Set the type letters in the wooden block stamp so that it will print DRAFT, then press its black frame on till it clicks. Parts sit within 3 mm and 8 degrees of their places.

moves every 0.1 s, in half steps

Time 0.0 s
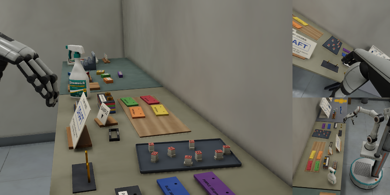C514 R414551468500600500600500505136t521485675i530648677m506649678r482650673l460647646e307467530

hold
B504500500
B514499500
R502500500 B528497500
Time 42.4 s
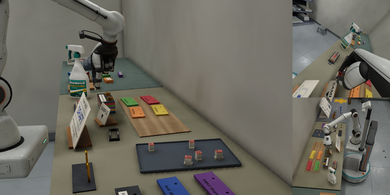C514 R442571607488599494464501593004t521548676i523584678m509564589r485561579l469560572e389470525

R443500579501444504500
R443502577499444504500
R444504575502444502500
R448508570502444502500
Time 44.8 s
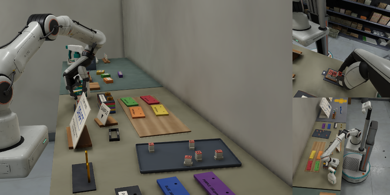C514 R414595647520592467403514481004t521548676i523584678m509564589r485561579l469560572e399510584

R496512499500500498500
R496510497509500505500
R501506494518500515500
R503506490523500521500
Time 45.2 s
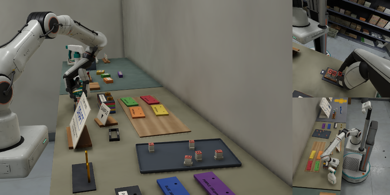C514 R414597647514596474402509482004t521548676i523584678m509564589r485561579l469560572e399508582

R508508489525500524500
R510508489522500519500
R507504493513500510500
R501500496
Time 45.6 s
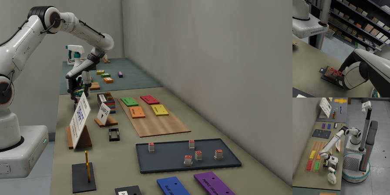C514 R415599646503599487401500483004t521548676i523584678m509564589r485561579l469560572e403503577

hold
hold
R500498498t500507498i500494498
Rt500501500i500500501
R498496498t500499500i500501500
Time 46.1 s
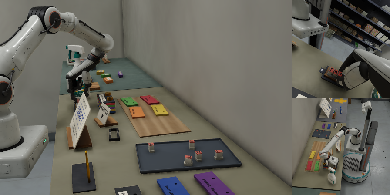C514 R415599646503599487401500483005t521548676i523584678m509564589r485561579l469560572e403503577

Rt500498500i500501500
Rt500498500i500501499
Rt501497500i500502500
R500488498t500492500i499509500m500498506r500498505l501497503
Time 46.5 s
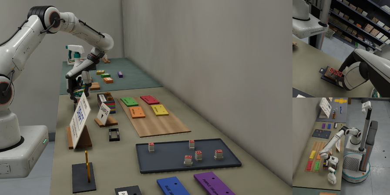C514 R415599646503599486401500483009t521545676i523586678m509564589r485561579l469560572e403503577

R501476494500502500500t501491500i499510500m500499505l500498504
R508462483500510500500i499508500m500499510r500497509l501497508
R520456468502522500500m500500506r500499506l501499505
R535458448504538499500m499501505r500500505
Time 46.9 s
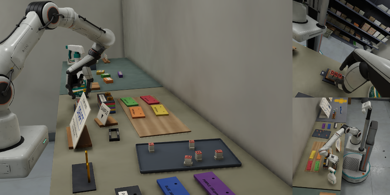C514 R417592643502599487400501491022t521537676i522597678m509562599r486558588l469556580e403498572

R545464431506550497500t500499500m499500503r500500503l501500502
R551466422506556497500m500500503r500500503l501500502
R551466422506556497500m500500503r500500503l500500502
R551466422506556497500m500500503r500499502l500500503
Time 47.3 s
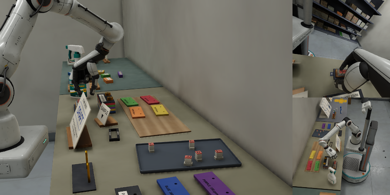C514 R428585628500600491405502531023t521536676i522598678m509562602r486558592l469556582e402482552

R551466422504556497500r500499502
R551466422504556497500m500500502
R551466422506556497500
R551470420504554497500m500500501
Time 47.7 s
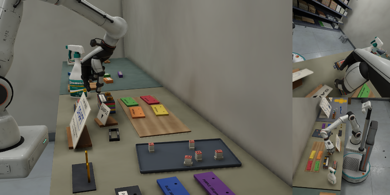C514 R439577611498600496428501569023t521536676i522598678m509562605r486557594l469556585e395473533

R554472416503554496500
R556476413503552496500
R556482411503550496500
R558488411500546498500
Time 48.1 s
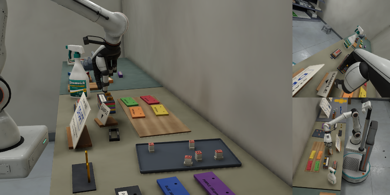C514 R452573593499600500461499592023t521536676i522598678m509562605r486557594l469556585e386469520

R560492411498542498500
R561496409498540498500
R558498411498538498500
R561498409496538497500
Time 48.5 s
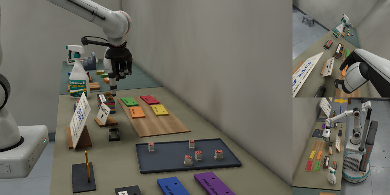C514 R465572574499600501493499600023t521536676i522598678m509562605r486557594l469556585e382468516

R560500411496538499500
R560500413496536499500
R560500411496536497500
R560500411498538498500
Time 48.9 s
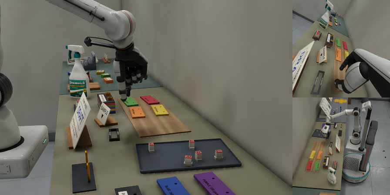C514 R479572554499600501522499598023t521536676i522598678m509562605r486557594l469556585e382468514

R560502411498540498500
R560506413496542497500
R560512413496546499500
R560518413496550499500
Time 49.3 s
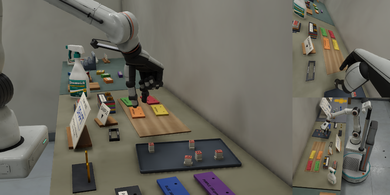C514 R490573537499600501549500587023t521536676i522598678m509562605r486557594l469556585e385468512

R558524415496552497500
R555528419496556497500
R553532422496556497500
R552534426496556497500
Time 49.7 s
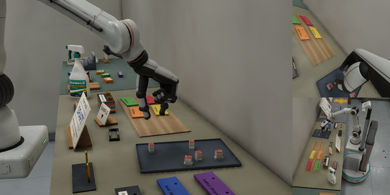C514 R504579517498600501583501556023t521536676i522598678m509562605r486557594l469556585e390469509

R552534428496556497500
R552534428496556497500
R550534430497554496500
R542528443495544495500
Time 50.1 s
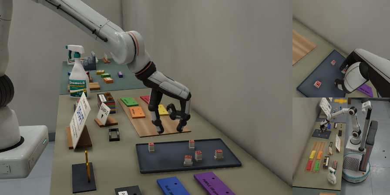C514 R516587501499600502599501515023t521536676i522598678m509562605r486557594l469556585e397471507

R532520460494532497500
R527516467496526499500
R525516467496526499500
R527518463496528497500
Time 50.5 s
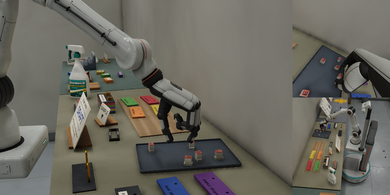C514 R522591491499600502600501492023t521536676i522598678m509562605r486557594l469556585e403473506

R529520462496530497500
R522524473496524499500
R514522488496512499500
R504516499
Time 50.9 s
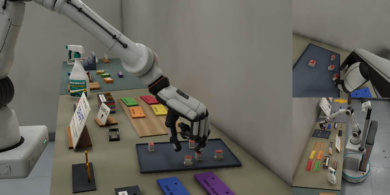C514 R527596485500600501597500474023t521536676i522598678m509562605r486557594l469556585e408476505

hold
hold
R498498500
hold
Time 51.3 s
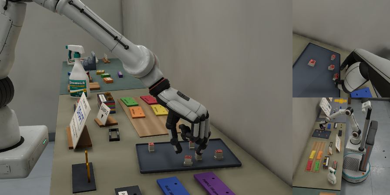C514 R527597485500600500597500475023t521536676i522598678m509562605r486557594l469556585e409476505

R498504500t500504500i500496500
R498510502
R496518501t500504500i500496500
R496522501r500500499
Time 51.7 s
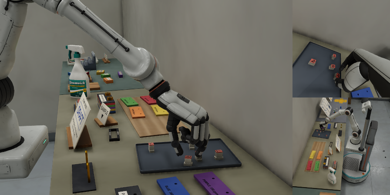C514 R527600485500600500597500475017t522540676i522594678m509562605r486557594l469556585e410476505

R496520499t499499500i499500500r500500499
R498516500t499500500i500498500
R498508500t500506499i500493499m500500498r500500498l501500498
R498502500t500499500i499500500m500500501r500500501l501500500
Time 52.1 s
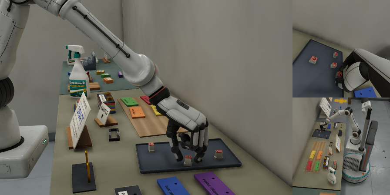C514 R527604485500600500597500475014t521541676i522591678m509562605r486557593l469556584e412477505

Rt500499500i499501500m500500501r500500501
Rt500498501
Ri500499500
Rt500504500i500496500
R500498500t500506500i500496500
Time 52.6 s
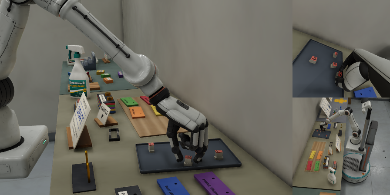C514 R527604485500600500597500475013t521541677i522591678m509562606r486557594l470556585e412477505

Ri500495500
Rt500504500i500495500
Rt500501500i500499500
Rt501505499i501496499m500500499r500500499l500500499
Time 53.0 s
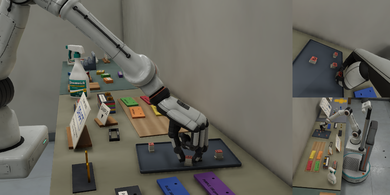C514 R527604485500600500597500475006t521546677i522586678m509562606r486557594l470556585e412478504

Rt501510497i502491497m500500495r500500496l500500496
Rt501514496i502487496l501500496
R498490500m500500495r500500496l501501496
R498478500m500500496r500500496l501501496
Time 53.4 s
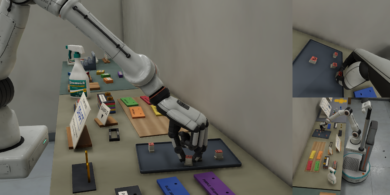C514 R527603485500600500597500475003t521549676i523584678m509562600r486557589l470556580e412477505

R495460505500498500500m500500496r500501496
R488444515m500500496r500501496l500501497
R473442537500496500500m500500496r500501496l500501497
R455454565500494500500m500500496r500501496l500501497
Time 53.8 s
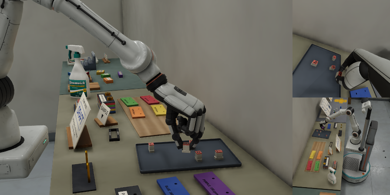C514 R524593489500600500597500476003t521549676i522584678m509563595r486558584l470558576e404474507

R445460581502492502500m500500496r500501497l500501497
R442460585502492502500m500500496r499501497
R442460585502492502500
R442462585502492502500m500501498r499502499l500501499
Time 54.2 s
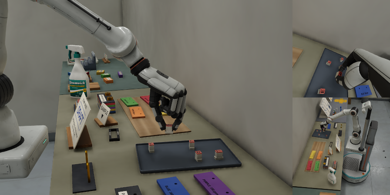C514 R512584507501600500598499482003t521549676i522584678m510563590r486559580l469559573e388469512

R442462585502492502500
R442464587502492502500
R440468587502492502500r500502499
R440472587502494502500
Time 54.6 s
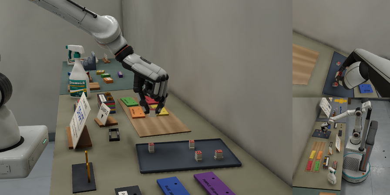C514 R499576526501600499599499487004t521549676i522584678m510564589r485560580l469560572e373467513

R440476589502494502500
R439482591501492504500
R439490593501492504500
R439494593
